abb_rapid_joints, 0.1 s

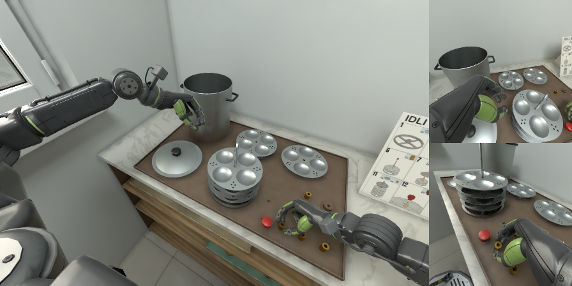R joints 54 53 -80 117 -119 38 -135, 393 -66 892, -24 41 -88, 87 49 -1, 18, tips 15 31 124, 24 64 125, 6 63 125, -10 40 66, -21 39 60. L joints 74 76 -67 107 100 -50 36, 494 263 1100, -3 -59 -81, -100 6 0, 12, tips 15 -33 124, 24 -60 125, 6 -60 125, -10 -40 66, -22 -39 59. Torso joints 466. Base. Camera 99 34 1440, 67 29 -68, 40 -92 0
T_ROB_R: MoveAbsJ [53.6,53.0,-79.6,116.5,-119.3,37.8,-135.3], vmax, fine, tool0;
T_ROB_R: g_MoveTo 17.9;
T_ROB_R: Set_thumb [14.6,30.6,124.0];
T_ROB_R: Set_index [23.8,63.6,125.1];
T_ROB_R: Set_middle [6.3,63.3,125.0];
T_ROB_R: Set_ring [-9.7,40.0,65.8];
T_ROB_R: Set_little [-21.0,38.7,59.7];
T_ROB_L: MoveAbsJ [74.4,75.9,-66.8,107.0,99.7,-50.0,36.2], vmax, fine, tool0;
T_ROB_L: g_MoveTo 12.4;
T_ROB_L: Set_thumb [14.6,-32.9,124.2];
T_ROB_L: Set_index [23.7,-60.3,125.3];
T_ROB_L: Set_middle [6.0,-60.3,125.2];
T_ROB_L: Set_ring [-9.9,-40.1,65.8];
T_ROB_L: Set_little [-21.7,-39.4,59.2];
Set_torso [466.0];
Set_base [0.0,0.0,0.0];

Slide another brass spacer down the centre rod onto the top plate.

T_ROB_R: MoveAbsJ [53.3,52.9,-79.8,116.1,-119.4,37.4,-135.6], vmax, fine, tool0;
T_ROB_R: g_MoveTo 11.7;
T_ROB_R: Set_thumb [14.6,33.5,124.0];
T_ROB_R: Set_index [23.8,59.6,125.1];
T_ROB_R: Set_middle [6.3,59.4,125.0];
T_ROB_R: Set_ring [-9.8,40.1,65.7];
T_ROB_R: Set_little [-20.6,38.6,59.0];
T_ROB_L: g_MoveTo 12.2;
T_ROB_L: Set_thumb [14.6,-33.2,124.4];
T_ROB_L: Set_index [23.7,-60.5,125.4];
T_ROB_L: Set_ring [-9.9,-40.2,65.3];
T_ROB_L: Set_little [-21.5,-39.0,59.2];
Set_base [0.1,0.2,0.0];
